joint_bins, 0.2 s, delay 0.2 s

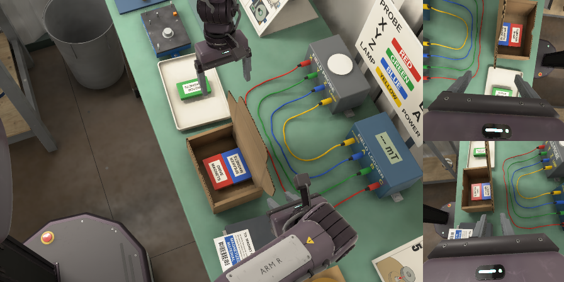R joints 76 19 -101 42 -56 38 22, 609 -83 159, -8 61 -79, 99 13 0, 30. L joints 77 43 -96 72 -62 10 37, 568 227 158, 5 -31 -95, -99 -14 0, 98. Torso joints 930. Base. Camera 385 -351 1142, 11 40 -91, 97 -24 1

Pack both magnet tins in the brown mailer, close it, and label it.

127 127 128 127 129 127 128 70 127 126 127 126 129 128 126 135 128 128 128 128
